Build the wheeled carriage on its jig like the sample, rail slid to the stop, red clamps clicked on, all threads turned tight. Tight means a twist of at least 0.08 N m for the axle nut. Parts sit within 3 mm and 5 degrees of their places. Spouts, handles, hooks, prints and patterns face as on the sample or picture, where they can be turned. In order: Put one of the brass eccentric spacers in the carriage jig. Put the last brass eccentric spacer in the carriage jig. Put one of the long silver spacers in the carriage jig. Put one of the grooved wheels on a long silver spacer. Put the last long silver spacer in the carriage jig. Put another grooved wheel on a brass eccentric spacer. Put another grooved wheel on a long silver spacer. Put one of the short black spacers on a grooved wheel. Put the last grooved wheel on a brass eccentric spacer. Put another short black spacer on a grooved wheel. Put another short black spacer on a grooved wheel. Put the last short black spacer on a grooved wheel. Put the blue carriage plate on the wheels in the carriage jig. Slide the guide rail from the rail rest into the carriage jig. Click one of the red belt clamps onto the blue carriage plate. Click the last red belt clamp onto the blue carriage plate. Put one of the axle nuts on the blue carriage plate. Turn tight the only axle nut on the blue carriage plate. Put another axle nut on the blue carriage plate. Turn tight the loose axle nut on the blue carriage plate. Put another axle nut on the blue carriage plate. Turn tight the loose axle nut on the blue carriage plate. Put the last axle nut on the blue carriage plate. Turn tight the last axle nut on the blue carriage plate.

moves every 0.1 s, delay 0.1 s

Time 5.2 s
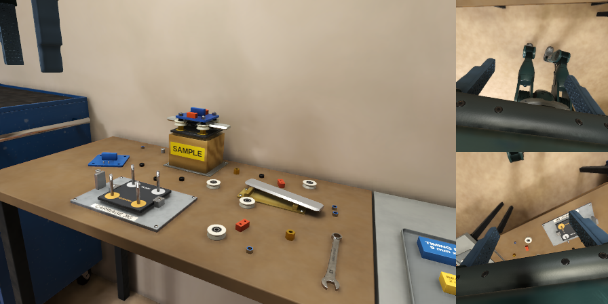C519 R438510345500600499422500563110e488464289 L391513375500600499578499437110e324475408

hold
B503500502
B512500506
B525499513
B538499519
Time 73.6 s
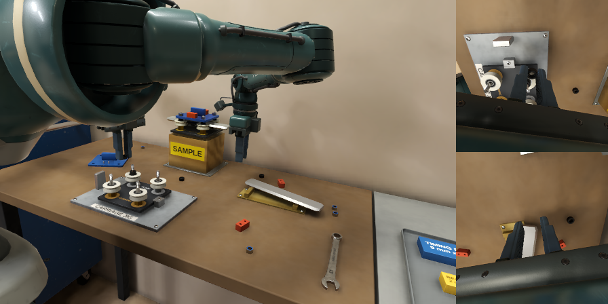C519 R514575452499600499536501593027e531501381 L434572432500600500564500577015e366500461

R534511530500503499500 L502495454
R523520521501503499500 L501502467
R513528512 L501508481
R505530505 L501507492
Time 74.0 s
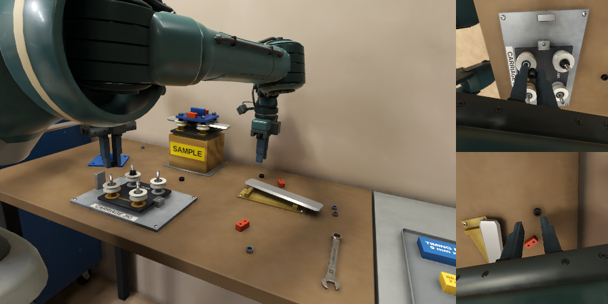C519 R528580463499600499540502592027e522507391 L434570413500600500564500577015e376501460

R501524502
R500514500 L500500500
hold
hold
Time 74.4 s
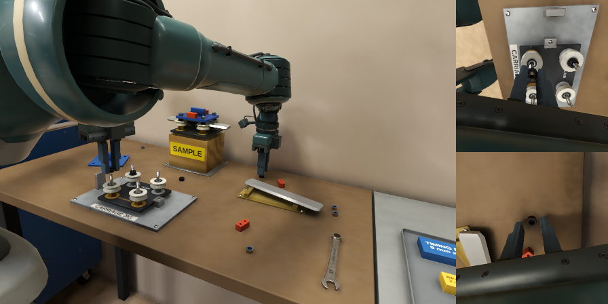C519 R529590465500600499540501591027e518513394 L434572411500600499564501577015e378502460

hold
L500501500
L500503500
L500505500
L500506500
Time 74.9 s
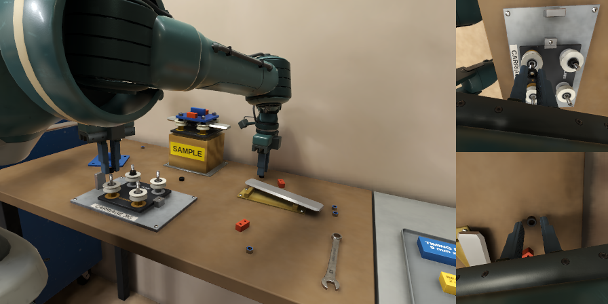C519 R529590464500600499540501591027e519513394 L434572411500600499564501577015e378503460

L500506500
L500506500
L500506500
L500506500
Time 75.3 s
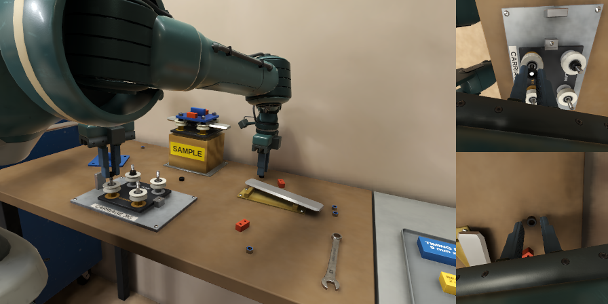C519 R529590465500600499540501591027e519513394 L434575411500600499564501577015e378504459

L500505500
L500505500
L500505500
hold
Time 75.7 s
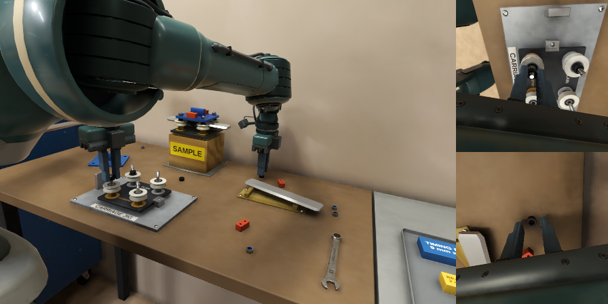C519 R529590465500600499540501591027e519513394 L434577411500600499564501577015e378506459

hold
hold
R499506500500501501500 L500504500
R498511500500501501473 L500508500500500500510
